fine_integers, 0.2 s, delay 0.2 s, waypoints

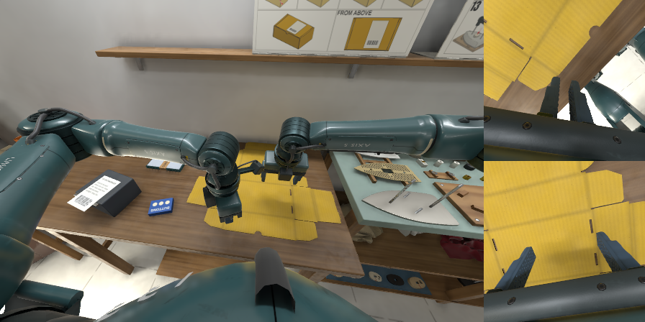R 473 -60 84, 26 0 -97, 1 -100 0, 90. L 324 78 88, 0 -1 -100, -91 -42 0, 15. Base. Head 8 42. Camera 112 12 476, 74 10 -67, 14 -99 0
47309,-6000,8361,31127,199,4145,9000,32357,7835,8811,26412,-16873,95,1483,0,0,0,1379,7342

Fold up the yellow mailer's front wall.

47924,-4936,3378,31149,249,4258,9000,32121,6268,3318,26331,-17031,79,33,24,-20,0,1372,7340
